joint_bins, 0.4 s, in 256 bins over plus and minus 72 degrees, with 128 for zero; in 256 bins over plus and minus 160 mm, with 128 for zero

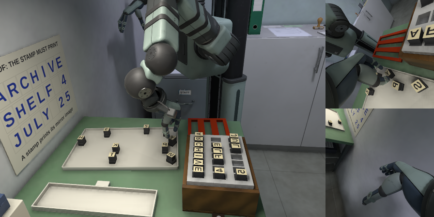R joints 170 41 89 142 80 -41 14, 282 -139 251, 0 0 -100, 100 0 0, 81, tips 13 -10 103, 18 89 104, 3 90 105, -11 90 102. L joints 133 7 -50 99 -66 -70 -143, 333 381 51, 1 0 -100, 85 53 1, 14, tips 13 -20 105, 13 -58 106, 6 -36 62, -9 -34 55. Torso joints 605. Base. Camera 547 906 425, -30 -83 -47, -93 37 -5

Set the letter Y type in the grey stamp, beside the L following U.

128 128 128 128 128 128 128 255 128 128 128 128 128 128 128 128 128 128 128 128 124 127 128 130 129 133 126 46 128 128 128 128 128 128 128 128 128 128 128 128 128 128 128 128
